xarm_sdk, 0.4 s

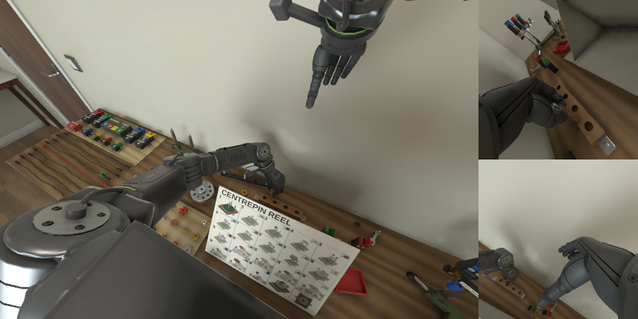R 471 57 1410, 0 0 -100, 100 0 0, 81, tips 13 -10 103, 18 89 104, 3 90 105, -11 90 102, -24 88 86. L 525 91 919, 0 0 -100, 12 99 0, 7, tips 12 -27 104, 21 -48 106, 5 -46 104, -8 -34 48, -18 -34 43. Base. Head 28 50. Camera 123 36 1584, 56 30 -77, 47 -88 0
right.set_servo_cartesian([471.5, 57.2, 1409.5, -179.9, -0.1, 90.0])
right.set_gripper_position(850)
right.move_thumb(12.5, -10.4, 103.3)
right.move_index(17.8, 89.0, 104.3)
right.move_middle(3.3, 89.6, 105.3)
right.move_ring(-10.6, 89.9, 102.2)
right.move_little(-23.7, 87.8, 85.8)
left.set_servo_cartesian([525.4, 91.4, 918.6, 179.9, -0.2, 172.9])
left.set_gripper_position(75)
left.move_thumb(11.7, -27.2, 104.3)
left.move_index(20.7, -47.9, 105.6)
left.move_middle(4.7, -45.9, 104.5)
left.move_ring(-8.1, -34.5, 48.2)
left.move_little(-18.1, -34.5, 43.3)
base.move(0.0, 0.0, 0.0)
head.move(28.3, 50.0)

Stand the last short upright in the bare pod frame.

right.set_servo_cartesian([471.0, 59.6, 1409.6, -179.8, 0.0, 90.0])
left.set_servo_cartesian([548.3, 212.9, 953.0, 180.0, 0.1, 206.9])
left.set_gripper_position(0)
left.move_thumb(14.7, -42.7, 99.3)
left.move_index(18.0, -37.4, 101.6)
left.move_middle(4.5, -41.8, 102.3)
left.move_ring(-9.1, -35.9, 46.8)
left.move_little(-17.9, -34.6, 43.3)
base.move(0.0, 0.1, 0.0)
